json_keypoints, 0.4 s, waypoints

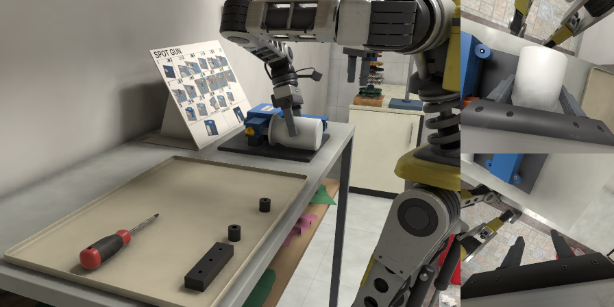R 329 -230 171, 0 0 -100, 88 -48 0, 54. L 346 49 62, -40 9 -91, -33 92 23, 83. Base. Camera -328 1050 391, 64 -70 -31, -74 -68 1
{"right": {"points": [328.6, -229.8, 290.5, 296.4, -212.1, 170.5, 361.2, -247.3, 170.6]}, "left": {"points": [393.6, 38.7, 171.6, 329.0, 96.2, 73.8, 362.7, 1.5, 50.2]}, "base": [0.0, 0.0, 0.000]}

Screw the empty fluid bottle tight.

{"right": {"points": [328.7, -229.6, 290.7, 296.4, -211.9, 170.7, 361.3, -246.9, 170.7]}, "left": {"points": [405.8, 2.4, 154.8, 332.4, 88.1, 90.5, 359.2, 11.0, 33.8]}, "base": [0.0, 0.1, 0.001]}
